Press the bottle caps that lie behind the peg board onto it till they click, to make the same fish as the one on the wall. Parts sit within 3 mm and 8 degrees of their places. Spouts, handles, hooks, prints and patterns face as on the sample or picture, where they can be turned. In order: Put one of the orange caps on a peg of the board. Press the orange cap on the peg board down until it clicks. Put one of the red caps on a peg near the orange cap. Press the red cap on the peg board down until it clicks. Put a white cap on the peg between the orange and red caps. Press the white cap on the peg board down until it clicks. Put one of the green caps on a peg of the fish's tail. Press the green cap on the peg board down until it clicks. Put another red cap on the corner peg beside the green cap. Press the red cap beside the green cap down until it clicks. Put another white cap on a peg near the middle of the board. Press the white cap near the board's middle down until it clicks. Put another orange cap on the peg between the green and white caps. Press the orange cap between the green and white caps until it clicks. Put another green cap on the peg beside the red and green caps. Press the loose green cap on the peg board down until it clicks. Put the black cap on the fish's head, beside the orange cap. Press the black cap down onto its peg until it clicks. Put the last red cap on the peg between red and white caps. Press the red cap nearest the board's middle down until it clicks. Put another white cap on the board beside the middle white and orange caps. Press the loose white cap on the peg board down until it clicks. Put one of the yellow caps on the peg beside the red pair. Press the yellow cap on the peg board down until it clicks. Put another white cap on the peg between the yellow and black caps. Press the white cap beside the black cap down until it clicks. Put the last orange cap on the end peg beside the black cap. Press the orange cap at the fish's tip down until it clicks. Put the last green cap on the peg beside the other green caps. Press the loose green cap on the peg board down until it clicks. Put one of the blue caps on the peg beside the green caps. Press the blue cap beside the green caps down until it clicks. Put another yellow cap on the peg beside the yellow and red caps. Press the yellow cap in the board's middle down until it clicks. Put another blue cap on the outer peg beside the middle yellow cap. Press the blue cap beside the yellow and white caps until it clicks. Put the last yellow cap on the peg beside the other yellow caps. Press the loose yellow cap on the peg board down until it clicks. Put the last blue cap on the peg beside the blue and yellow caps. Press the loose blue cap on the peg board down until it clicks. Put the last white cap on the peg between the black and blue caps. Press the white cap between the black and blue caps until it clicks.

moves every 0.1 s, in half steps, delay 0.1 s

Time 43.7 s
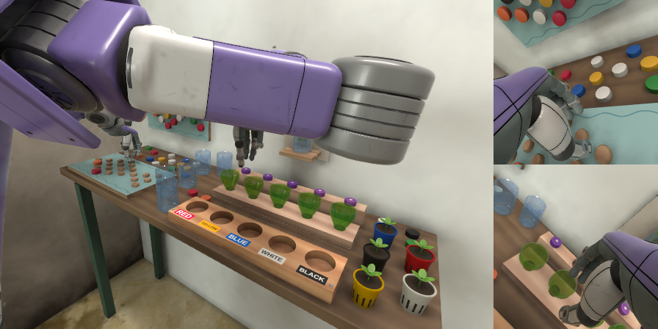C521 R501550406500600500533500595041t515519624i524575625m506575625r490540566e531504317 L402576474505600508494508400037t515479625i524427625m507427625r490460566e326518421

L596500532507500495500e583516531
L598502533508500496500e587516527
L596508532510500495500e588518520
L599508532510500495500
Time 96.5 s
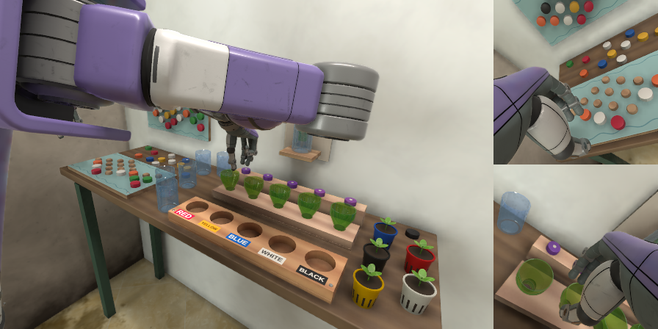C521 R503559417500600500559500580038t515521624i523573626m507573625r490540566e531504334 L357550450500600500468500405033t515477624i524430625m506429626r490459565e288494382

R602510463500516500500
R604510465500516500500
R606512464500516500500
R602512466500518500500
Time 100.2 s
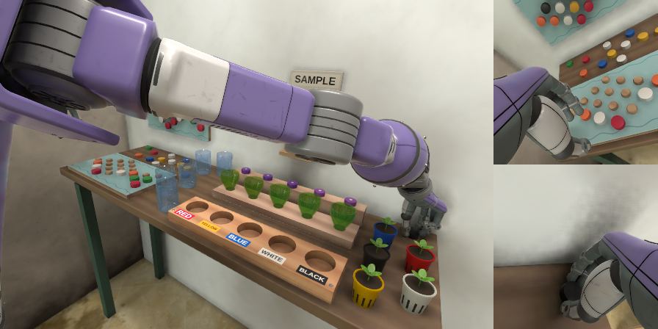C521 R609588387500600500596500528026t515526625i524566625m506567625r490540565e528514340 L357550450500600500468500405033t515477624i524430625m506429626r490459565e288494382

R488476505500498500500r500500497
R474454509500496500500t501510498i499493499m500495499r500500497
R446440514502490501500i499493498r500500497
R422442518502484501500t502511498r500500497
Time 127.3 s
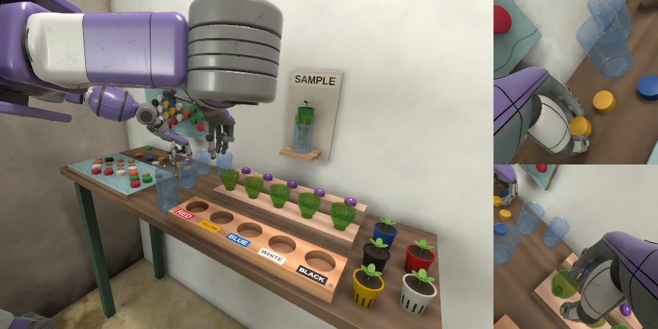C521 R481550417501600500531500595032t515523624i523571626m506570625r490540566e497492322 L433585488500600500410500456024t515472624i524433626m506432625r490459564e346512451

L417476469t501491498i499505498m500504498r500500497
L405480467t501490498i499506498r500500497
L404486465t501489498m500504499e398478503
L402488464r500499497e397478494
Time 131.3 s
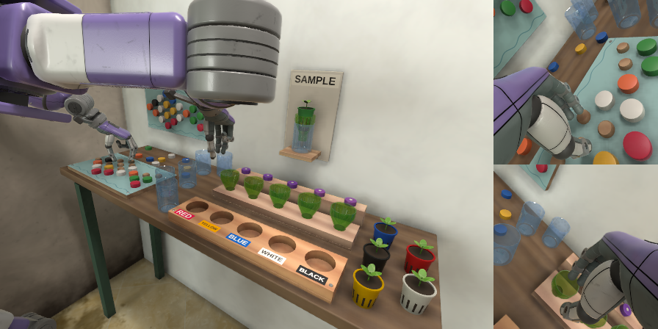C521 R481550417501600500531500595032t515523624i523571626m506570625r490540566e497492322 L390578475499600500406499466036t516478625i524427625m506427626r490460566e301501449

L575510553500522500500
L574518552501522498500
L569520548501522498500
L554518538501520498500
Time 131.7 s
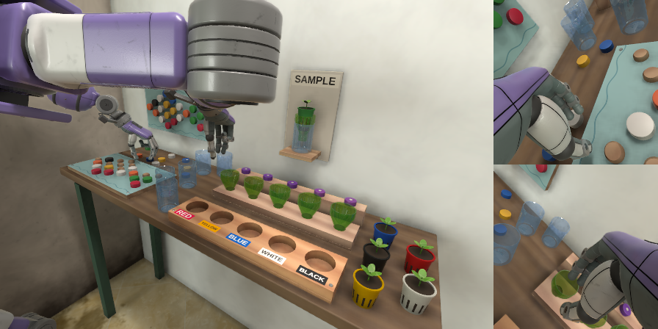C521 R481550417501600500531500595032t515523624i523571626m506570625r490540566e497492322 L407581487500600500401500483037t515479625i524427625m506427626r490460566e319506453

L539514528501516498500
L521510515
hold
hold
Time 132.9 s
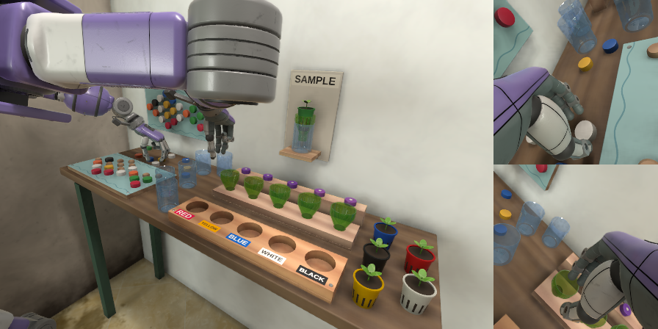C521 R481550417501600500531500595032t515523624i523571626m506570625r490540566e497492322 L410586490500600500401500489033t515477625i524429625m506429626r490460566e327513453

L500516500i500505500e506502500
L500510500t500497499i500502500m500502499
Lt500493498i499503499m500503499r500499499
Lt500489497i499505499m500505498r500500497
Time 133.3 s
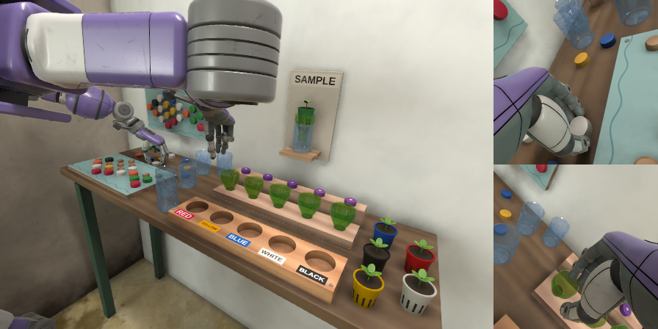C521 R481550417501600500531500595032t515523624i523571626m506570625r490540566e497492322 L411588490500600500401500489025t515472624i524433625m506432625r490460565e328513453

L498498499t500488497m500506498r500500497
L488480495500496500500i499505499r500500497
L472460492500490500500t501490498r500500497
L445452485500484500500
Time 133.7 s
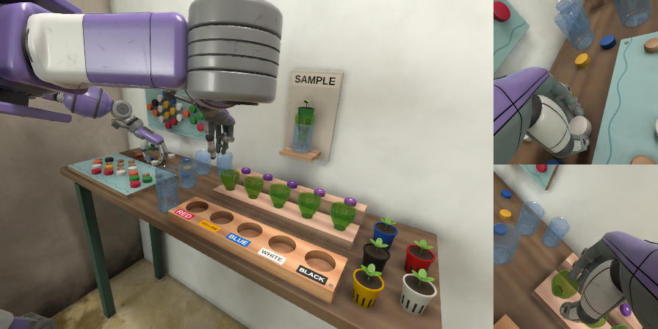C521 R481550417500600500531500595032t515523624i523571626m506570625r490540566e497492322 L407582488500600500401500484024t515472624i523433625m506432625r490460561e324509453

L420460474500480500500r500499497
L404470468500478500500
L401482466497478500500e401462474
L399494467497478500500r500499498e408474466
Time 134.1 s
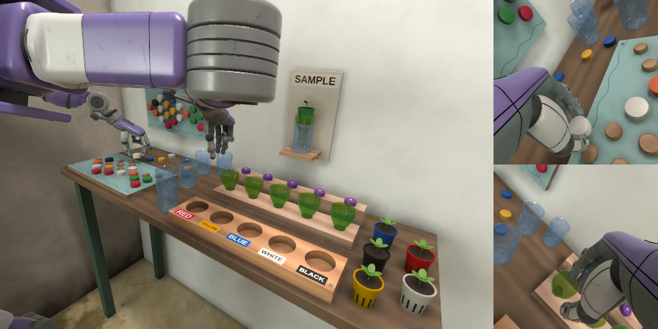C521 R481550417500600500531500595032t515523624i523571626m506570625r490540566e497492322 L389577483500600501404500471024t515472624i523433625m506432625r490459558e303500450

L404504468499478502500e412486459
L420512474500480500500e432500463
L443516481499484502500r500499499
L469510490499490502500
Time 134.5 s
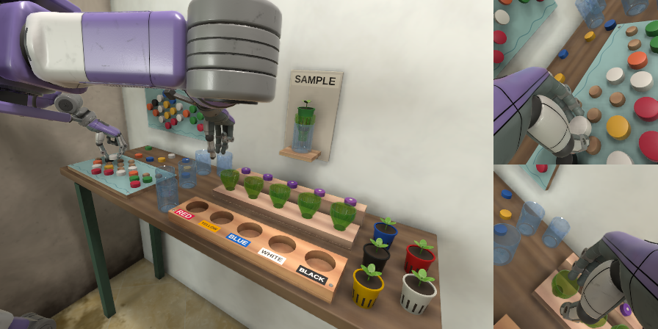C521 R481550417501600500531500595032t515523624i523571626m506570625r490540566e497492322 L372579477500600500410500457024t515472624i523433625m506432625r490458557e287499442

hold
hold
hold
L500508500
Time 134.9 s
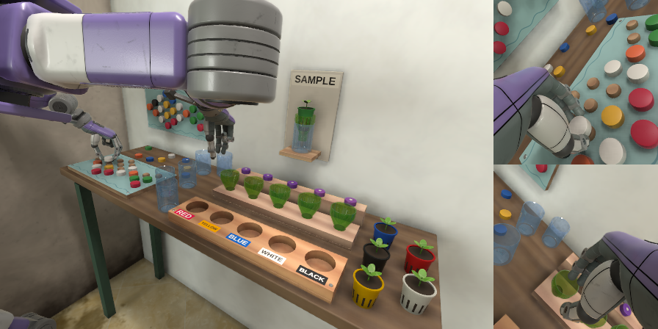C521 R481550417501600500531500595032t515523624i523571626m506570625r490540566e497492322 L371579477500600500410500456024t515472624i523433625m506432625r490457556e286499441

L500516500t501492498i500504499m500504499
L500522500t500497500i500501500m500501500
L500520500t500501500i500499500m500499500
L500514500t500501500i500498500m500499500
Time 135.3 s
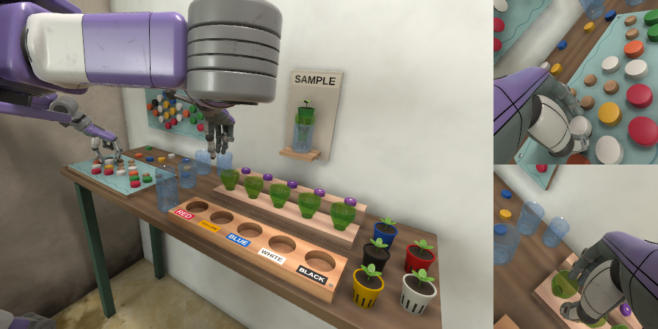C521 R481550417501600500531500595032t515523624i523571626m506570625r490540566e497492322 L371583477500600500410500456026t515473625i524432625m506432625r490457556e287501442

Lt500501500i500498500m500498500
L500488500t500502500i500497500m500497500
L503474503i500499500m500499500
L515474507t500502500
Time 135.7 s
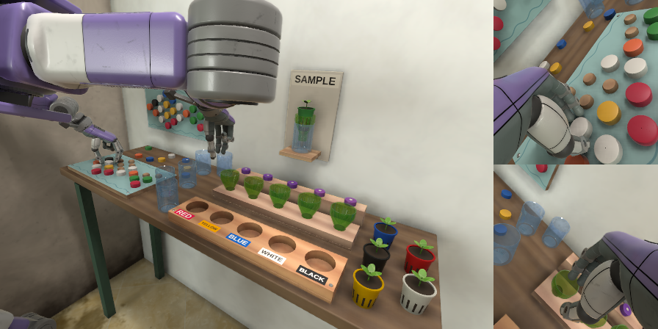C521 R481550417501600500531500595032t515523624i523571626m506570625r490540566e497492322 L371580477500600500410500456031t515475625i524430625m506429625r490457556e287500442

L528486513t500502500r500502504
L527502512r500501505
L519512508r500501505
L509526505r500501505
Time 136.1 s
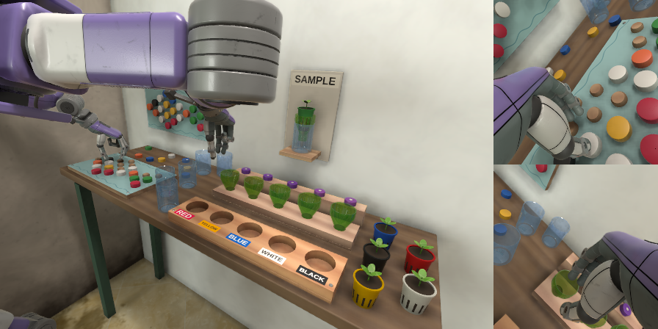C521 R481550417501600500531500595032t515523624i523571626m506570625r490540566e497492322 L376581479500600500410500456033t515477625i524430625m506430625r490459562e291500444

L503534503i500499500r500501505
L497532500
hold
Lt501497500
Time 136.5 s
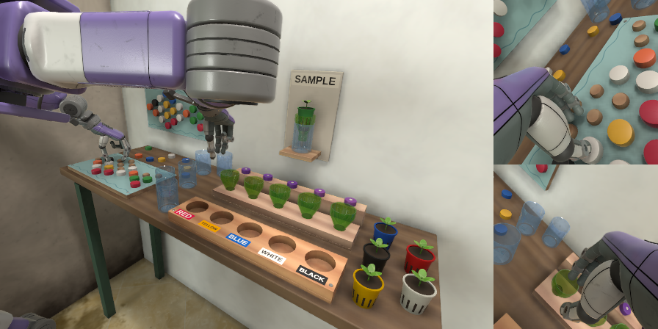C521 R481550417501600500531500595032t515523624i523571626m506570625r490540566e497492322 L377581480499600500410499456035t514480624i524429625m506430625r490459566e293501445

hold
L494526500t501498500i500498500m500497500
L497502510500494497500e500500500
L501478524501486496500m500498500e496488499
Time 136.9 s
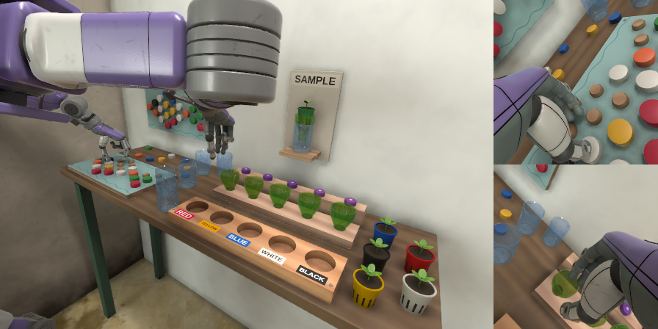C521 R481550417501600500531500595032t515523624i523571626m506570625r490540566e497492322 L377581480498600499411498454036t515479624i524427625m506427625r490459566e293500445

L510472547504476495500
L515486563503470497500t500501500
L520502575501468498500
L522512579500466500500
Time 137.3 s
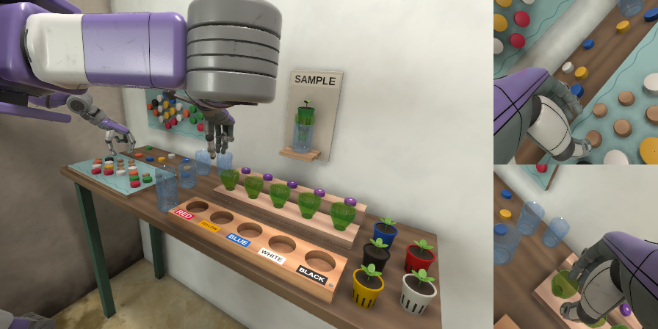C521 R481550417501600500531500595032t515523624i523571626m506570625r490540566e497492322 L380578494500600500424500435037t515479624i524427625m506427625r490459566e298501448

L521516578500466500500e554514520
L519520576502466501500e558516518
L517518564503470500500e554516514
L514514549503476500500
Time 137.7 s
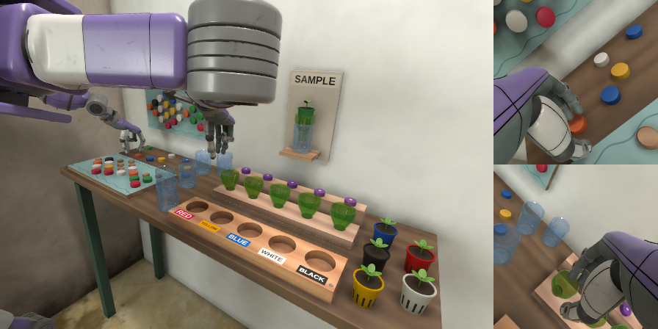C521 R481550417501600500531500595032t515523624i523571626m506570625r490540566e497492322 L384582509500600500441500419037t515479624i524427625m506427625r490459566e310504452

L506508526500486500500
L502504510500494500500
hold
L500500500
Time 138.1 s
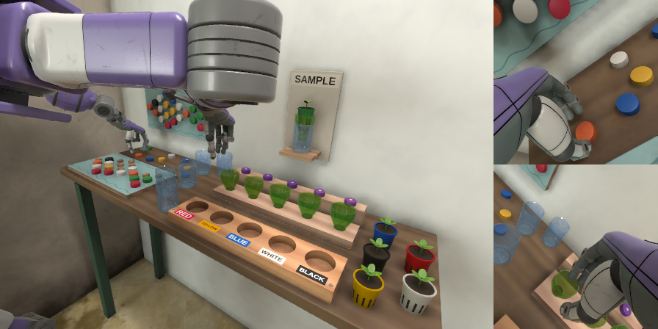C521 R481550417501600500531500595032t515523624i523571626m506570625r490540566e497492322 L385583511500600500445500417037t515479624i524427625m506427625r490459566e313505452

L500504500
L500514500
L500522500t500498500i500503500m500503500
L500524500t500496500i500505500m500505500
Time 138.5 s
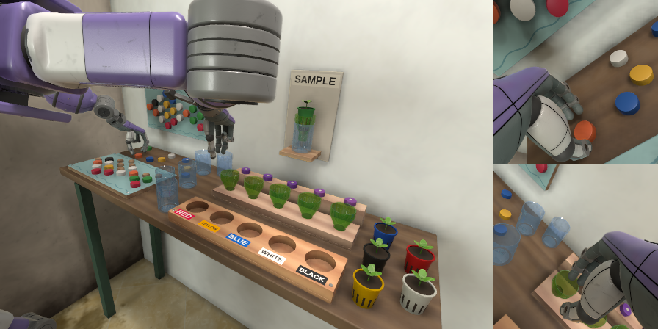C521 R481550417501600500531500595032t515523624i523571626m506570625r490540566e497492322 L385585511500600500444500417036t515479624i524428625m506428625r490459566e314507452

L500518500t500496500i500505500m500505500
Lt499496500i500504500m500504500
Lt499501500i500501500m500501500
Lt500496499i500502499m500502499r500500499
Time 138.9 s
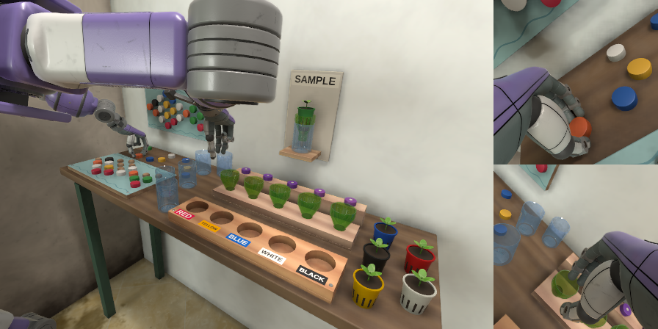C521 R481550417501600500531500595032t515523624i523571626m506570625r490540566e497492322 L385588511500600500444500417027t515475624i524433625m506432625r490459566e315508452

L498498499t501492498i499504499m500504498r500500497
L488486492500494500500t501489498i499505499m500506499
L477470483500486500500m500505499r500500497
L458466467500476500500i500505499r500500497
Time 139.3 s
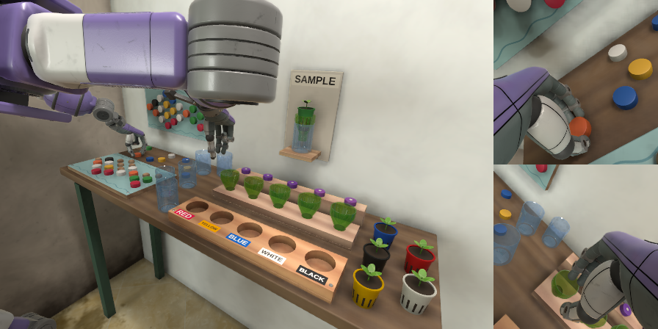C521 R481550417501600500531500595032t515523624i523571626m506570625r490540566e497492322 L382585510500600500448500414024t515473624i523434625m507433625r490459563e311507452

L439470451500470500500t500490498m499506498
L429478442500466500500r500500497e425486473
L424484438499466502500
L427490441499466502500m500506498r500499497
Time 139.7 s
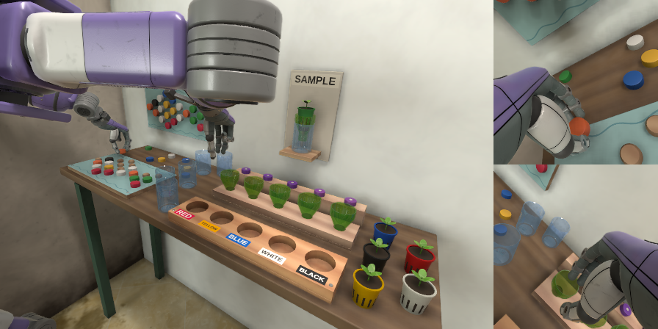C521 R481550417501600500531500595032t515523624i523571626m506570625r490540566e497492322 L368579498500600501470501405024t515473624i524435625m506433625r490459559e295504446

L430496443499468502500
L441500452499470502500
L456504465499476502500r500499498
L476506482498486499500
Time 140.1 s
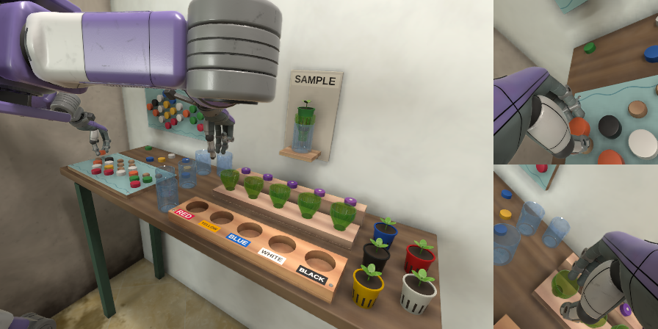C521 R481550417501600500531500595032t515523624i523571626m506570625r490540566e497492322 L356579488500600501491501400024t515473624i524435625m506433625r490458557e286505440

hold
L498502499499500502500
L501500498
hold
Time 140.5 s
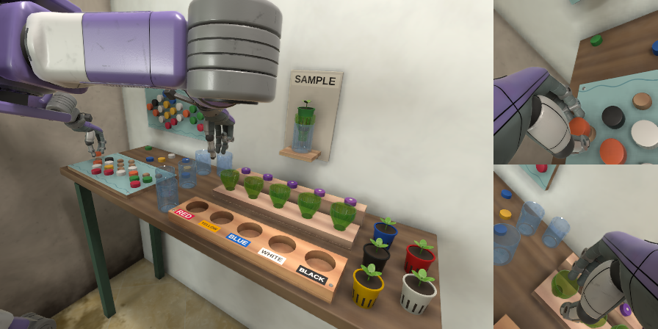C521 R481550417501600500531500595032t515523624i523571626m506570625r490540566e497492322 L354579487500600500493500400024t515473624i524435625m506433625r490458556e285505439

L502502501
L503510500
L504518498t500493498i499503499m500505498r500499500e506502505
L501520498t500498500i500501500m500502500r500499500
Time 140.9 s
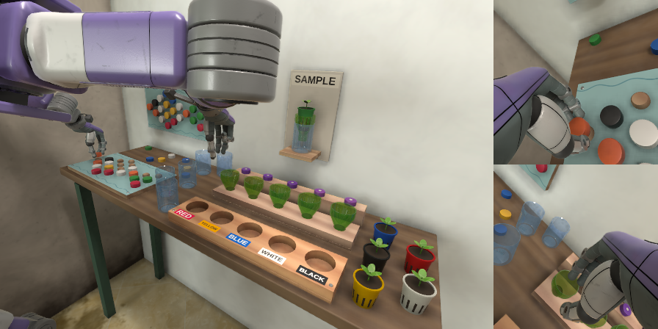C521 R481550417501600500531500595032t515523624i523571626m506570625r490540566e497492323 L355581487500600500493500400024t515473624i524435625m506433625r490457555e286505440

L500520500t500501500i500499500m500499500r500501500
L500514500t500501500i500498500m500498500r500501500
Lt500501500i500498500m500498500
L500488500t500502500i500498500m500498500
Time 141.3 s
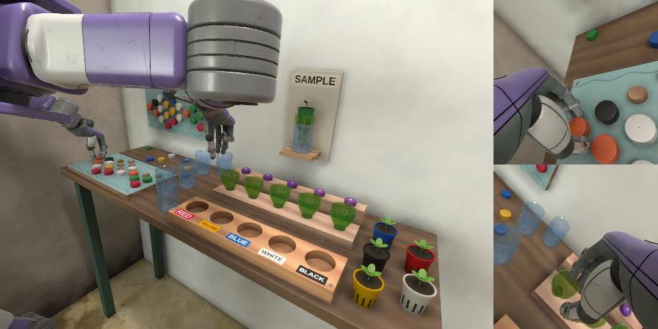C521 R481550417501600500531500595032t515523624i523571626m506570625r490540566e497492322 L355584487500600500493500400028t515475624i524433625m506431625r490458556e287506440

L500472503i500498500m500498500
L501474517i500498500r500501503
L503486531t500501500i500498500r500501505
L503500531r500501508
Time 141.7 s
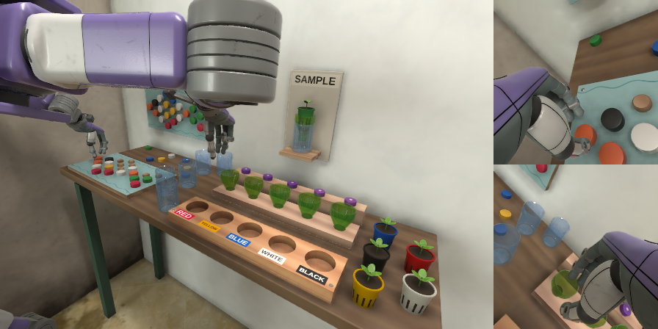C521 R481550417501600500531500595032t515523624i523571626m506570625r490540566e497492322 L355579490500600500493500400031t515476624i524431625m506429626r490459558e287505441

L502510523i500499500
L499526510r500501505
L500534503
L498532499e507508504
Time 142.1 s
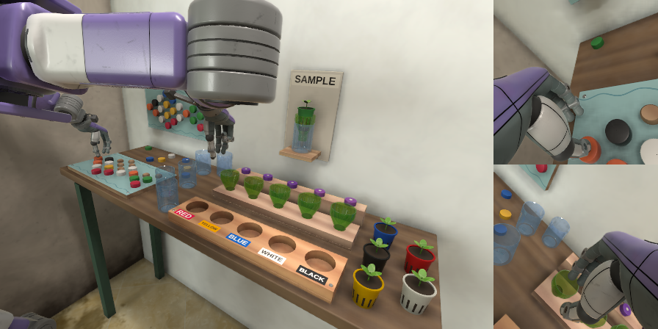C521 R481550417501600500531500595032t515523624i523571626m506570625r490540566e497492322 L356581494500600500493500400034t514478624i524430625m506429626r490460565e288506442

L497532497
Lt503499501
hold
L496526499t504502501i500496500m500496499
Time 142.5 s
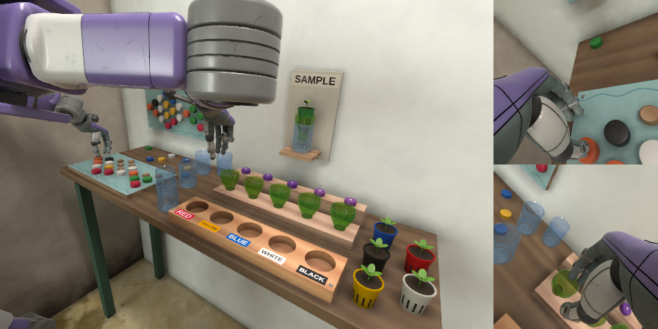C521 R481550417501600500531500595032t515523624i523571626m506570625r490540566e497492323 L356581494501600499493499400034t513478624i524430625m506429626r490460566e289505442

L504502508504496501500t505507501i500492500m500492499
L513476524507494498500t505509501m500493500
L535468551512494495500t505508501
L550476571515492492500t499502500e550500527
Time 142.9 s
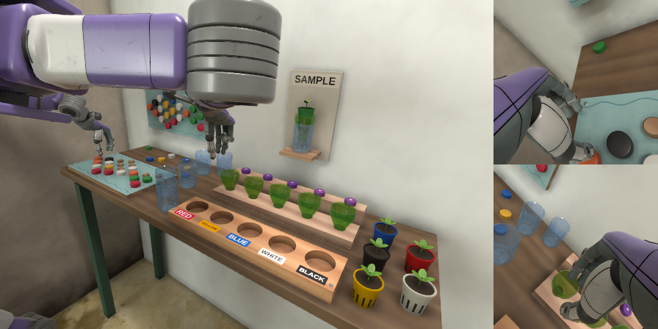C521 R481550417501600500531500595032t515523624i523571626m506570625r490540566e497492322 L361577501503600504497504400050t518487625i524422625m506422625r490460566e292505444

L556492579513490490500t498499500
L559500585515490489500
L558510583513492490500t499499500
L558516583513492490500e583524520
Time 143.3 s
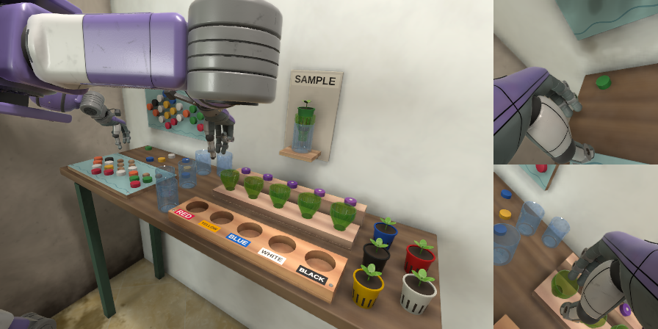C521 R481550417501600500531500595032t515523624i523571626m506570625r490540566e497492322 L373578520509599513504513401049t516485625i524422625m506422625r490460566e307509450

L556518582513490490500e588526514
L553524574513490490500e590530508
L543526560511492491500
R500500500 L531522544508494494500
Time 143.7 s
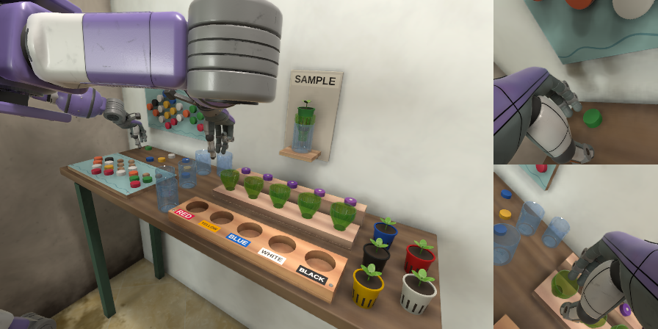C521 R481550417501600500531500595032t515523624i523571626m506570625r490540566e497492322 L383582533514597520511519402049t516485625i524422625m506422625r490460566e325514452

L516512524
hold
L499502502
hold
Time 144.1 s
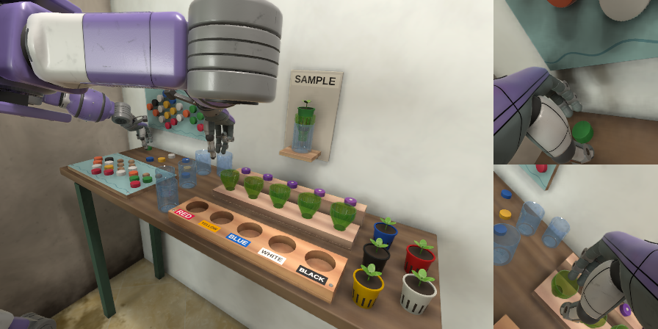C521 R481550417501600500531500595032t515523624i523571626m506570625r490540566e497492323 L385583536515596522512521403049t515485625i524422625m506422625r490460566e330516452

hold
L500508503491500508500
L500518503480500514500t500497500i500503500m500503500
L505520504477500515500t500491500i500508500m500508500
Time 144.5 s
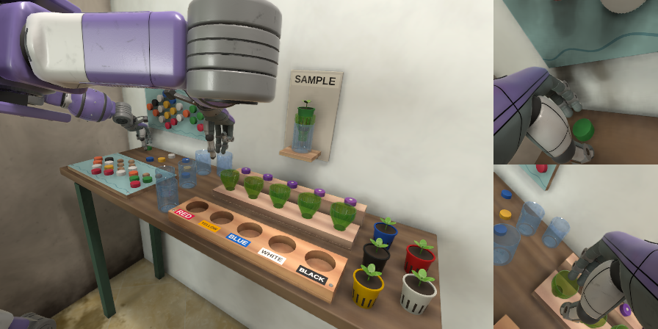C521 R481550417501600500531500595032t515523624i523571626m506570625r490540566e497492322 L385585537510598516512515402047t516485625i524422625m506422625r490460566e335516452

L503516503478500513500t499488500i500512500m500512500
L502510501488500508500t500496499i500501500m500501500
Lt500492498i499503499m500503499r500499498
Lt501488497i499505499m500505498r500500497
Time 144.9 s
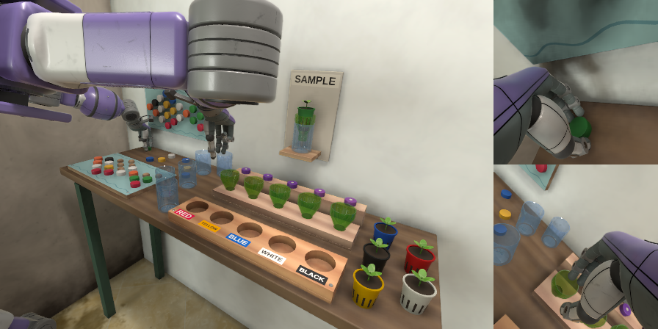C521 R481550417501600500531500595032t515523624i523571626m506570625r490540566e497492323 L385588537504600506511505401028t515473623i523431625m506430625r490459565e345517450

Lr500500497
Lm500505499r500500497
Lr500500497
Li500505499r500500497
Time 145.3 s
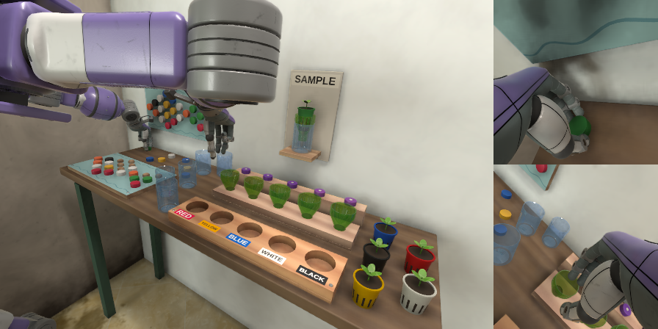C521 R481550417501600500531500595032t515523624i523571626m506570625r490540566e497492322 L385588537504600506511506401025t515472623i523432625m506432625r490460561e345517450

L500498500r500499497
L498490499512500492500t501491498m500505499r500499497
L497482495523500485500
L500482479523500485500r500499498
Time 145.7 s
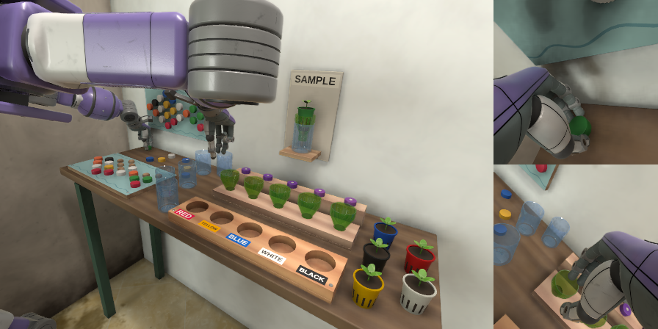C521 R481550417501600500531500595032t515523624i523571626m506570625r490540566e497492322 L385585536510598517512515402025t515472624i524432625m506432625r490459557e336516452

L510484464516502487500e437488507
L522490437507504495500e452486504
L530494415497506503500
L538494403492506506500
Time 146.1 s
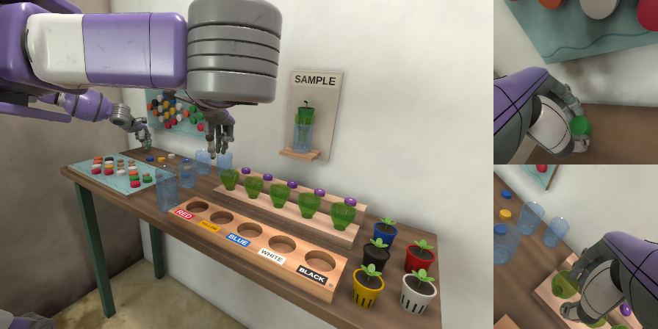C521 R481550417501600500531500595032t515523624i523571626m506570625r490540566e497492322 L390583522513597520509519402025t515472624i524433625m506432625r490458556e325514452

L537496400489506507500
L539494399489506507500e500492503
L535494404492506506500e506490502
L536494405492506506500e512494502
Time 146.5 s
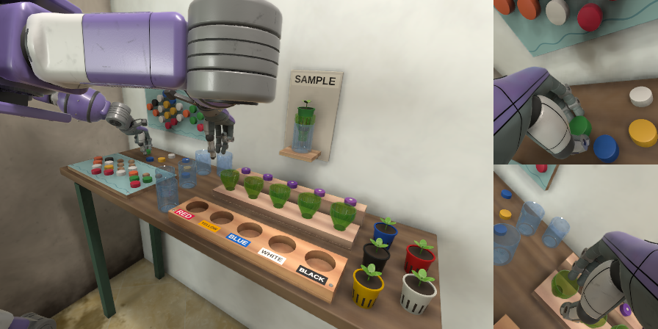C521 R481550417501600500531500595032t515523624i523571626m506570625r490540566e497492322 L396582504510598515505514401025t515472624i524433625m506432625r490458556e324512453

L537496400491506508500e519498503
L537496400489506507500e524502502
L537492400489506507500e528502501
L537492400491506508500e535504499
